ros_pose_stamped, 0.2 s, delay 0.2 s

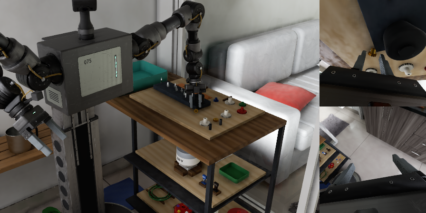R 408 -393 367, 62 34 -71, 60 -78 15, 110. L 155 614 60, 22 -16 -96, 63 78 1, 38. Base. Camera 1281 -852 943, -62 65 -44, 72 69 0
right_pose: {position: {x: 0.4075, y: -0.3928, z: 0.3668}, orientation: {x: -0.866, y: -0.323, z: -0.378, w: 0.057}}
right_gripper: {position: 0.1100}
left_pose: {position: {x: 0.1550, y: 0.6143, z: 0.0599}, orientation: {x: 0.332, y: 0.933, z: -0.041, w: 0.133}}
left_gripper: {position: 0.0380}
base: {forward: 0.0000, left: 0.0000, turn_left: 0.000}

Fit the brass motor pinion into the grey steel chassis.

right_pose: {position: {x: 0.4077, y: -0.3929, z: 0.3667}, orientation: {x: -0.866, y: -0.323, z: -0.378, w: 0.057}}
left_pose: {position: {x: 0.1569, y: 0.6128, z: 0.0463}, orientation: {x: 0.343, y: 0.922, z: -0.056, w: 0.172}}
